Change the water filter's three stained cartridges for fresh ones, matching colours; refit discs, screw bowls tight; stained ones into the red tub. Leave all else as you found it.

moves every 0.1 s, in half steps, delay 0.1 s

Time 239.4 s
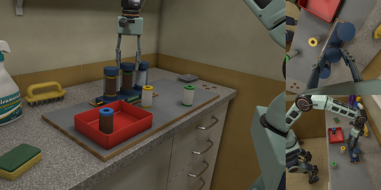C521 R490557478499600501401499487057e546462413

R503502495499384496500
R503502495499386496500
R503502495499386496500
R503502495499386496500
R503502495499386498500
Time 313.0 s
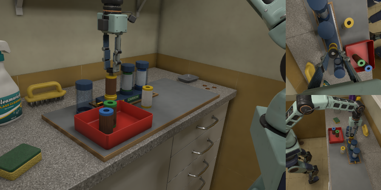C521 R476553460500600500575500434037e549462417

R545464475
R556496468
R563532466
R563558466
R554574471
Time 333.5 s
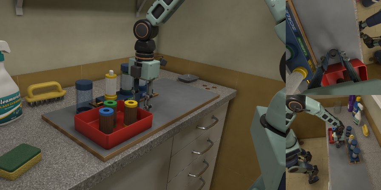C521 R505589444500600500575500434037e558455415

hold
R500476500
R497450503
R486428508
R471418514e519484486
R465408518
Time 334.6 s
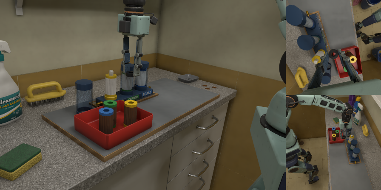C521 R493552451500600500575500434037e563449408

R437448534
R439476533
R444510532
R454538527
R473550516
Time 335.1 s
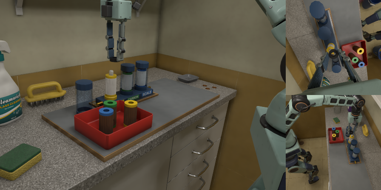C521 R479544459501600500575499434037e552459414

R491546505
R500530500
R502518499
R500512500
R502512499
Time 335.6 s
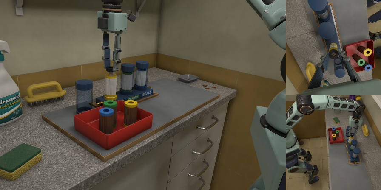C521 R475554461500600500575500434037e549463417

hold
hold
hold
R500506500
R500512500
R500514500
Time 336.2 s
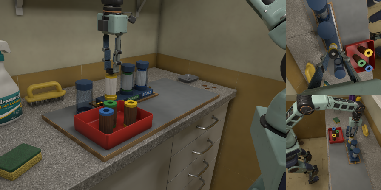C521 R476556461500600500575500434037e549464417

R500510500
R500508500
R500504500500498500517
R500502500
hold
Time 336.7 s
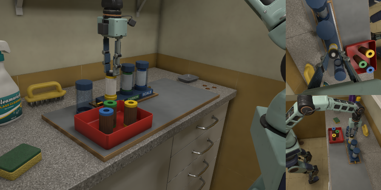C521 R476558461500600500575500434039e548464418

hold
hold
hold
R500478500500494500522
R497456497500482500500
R485450481500456500500
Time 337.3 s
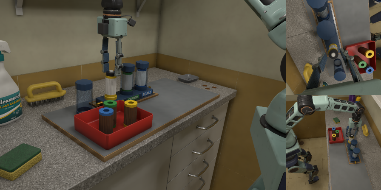C521 R476558461500600500576500435054e549464418

R470460467500432500500
R462476459500422500500
R461490457498418501500
R464498458498416499500
R464498460499416498500
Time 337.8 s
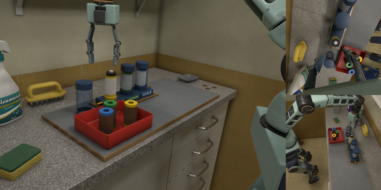C521 R468547452500600500600500492076e547464416

R464498458500416500500
R464500458500416500500
R464516460498418501500
R467532461498426501500
R479542475500444500500e489522511
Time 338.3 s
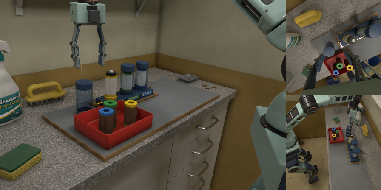C521 R459547442500600500580499560076e542468416

R491540488500468500500
R498526499499486502500
R500512500
R502504499500500500500
hold
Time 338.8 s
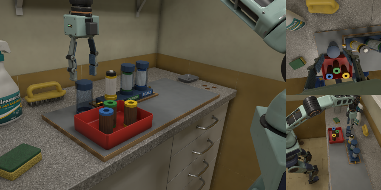C521 R455556437500600500553500585076e540472418

hold
hold
R500518500
R502538499
R502542499
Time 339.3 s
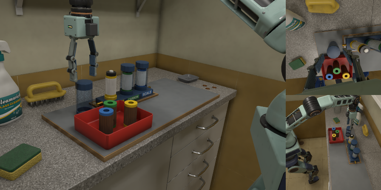C521 R455558437500600500553500585076e540473418

R500532500
R500518500
R500506500
hold
R500500500500500500471
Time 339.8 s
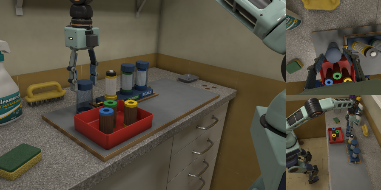C521 R455565437500600500553500585076e539475420

hold
hold
hold
hold
hold
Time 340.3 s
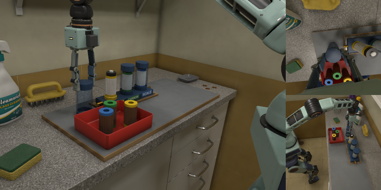C521 R455565437500600500553500584057e539475420

hold
hold
R500476500
R502450501
R509426510
R516414521
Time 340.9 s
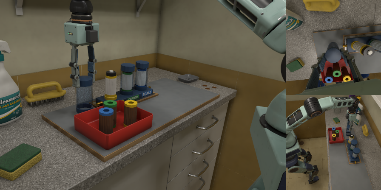C521 R456560438500600500553500585057e540473419

R519408524
R518406522
R520410521
R524414527
R531424539
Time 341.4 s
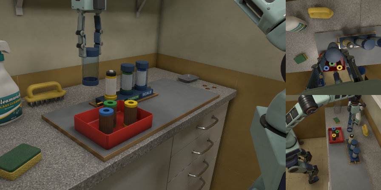C521 R461535443500600500553500585057e544466416

R540438549500498500500
R544460554
R543482552
R539516545
R530548535
